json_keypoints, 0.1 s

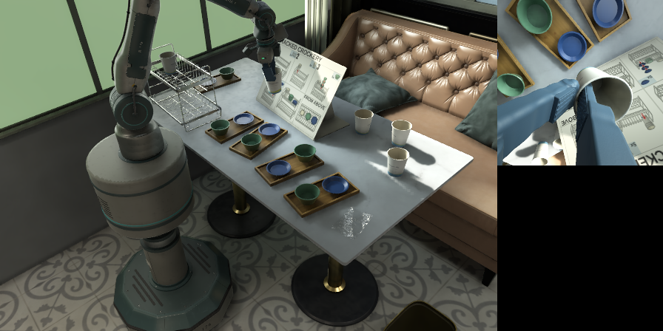R 538 -120 1000, 16 5 -99, 76 63 16, 4. Base. Camera -389 -1217 1717, 46 64 -62, 78 -63 -7
{"arm": {"points": [518.3, -126.2, 1118.2, 528.7, -128.1, 998.1, 547.2, -112.9, 1001.9]}, "base": [0.0, 0.0, 0.000]}

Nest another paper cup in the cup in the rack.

{"arm": {"points": [504.2, -73.6, 1134.1, 514.1, -74.7, 1013.8, 533.4, -58.9, 1017.9]}}
